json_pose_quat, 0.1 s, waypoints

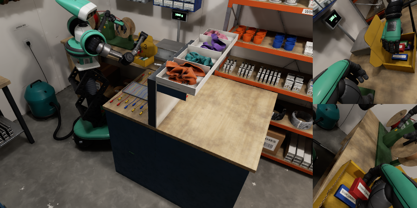R 511 5 972, 18 5 -98, -32 95 -1, 37, tips 15 19 125, 21 72 125, 5 72 126, -13 68 121, -28 68 109. L 437 217 1100, 7 -2 -100, -91 41 -7, 35, tips 15 -22 124, 21 -71 126, 4 -72 125, -12 -72 121, -27 -74 109. Base. Camera -411 -1876 1982, 40 66 -63, 86 -51 1
{"right": {"position": [0.511, 0.005, 0.972], "rotation": [0.092, -0.160, 0.983, 0.009], "gripper": 0.037, "thumb": [0.015, 0.019, 0.125], "index": [0.021, 0.072, 0.125], "middle": [0.005, 0.072, 0.126], "ring": [-0.013, 0.068, 0.121], "little": [-0.028, 0.068, 0.109]}, "left": {"position": [0.437, 0.217, 1.100], "rotation": [0.021, -0.544, 0.838, -0.028], "gripper": 0.035, "thumb": [0.015, -0.022, 0.124], "index": [0.021, -0.071, 0.126], "middle": [0.004, -0.072, 0.125], "ring": [-0.012, -0.072, 0.121], "little": [-0.027, -0.074, 0.109]}, "base": [0.000, 0.000, 0.000]}

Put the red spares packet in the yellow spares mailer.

{"right": {"position": [0.519, 0.008, 0.936], "rotation": [0.092, -0.152, 0.984, 0.006], "gripper": 0.023, "thumb": [0.016, 0.032, 0.123], "index": [0.020, 0.064, 0.124], "middle": [0.005, 0.068, 0.125], "ring": [-0.012, 0.067, 0.121], "little": [-0.028, 0.069, 0.109]}, "left": {"index": [0.022, -0.072, 0.126], "middle": [0.004, -0.071, 0.125], "ring": [-0.012, -0.072, 0.122], "little": [-0.028, -0.073, 0.109]}}
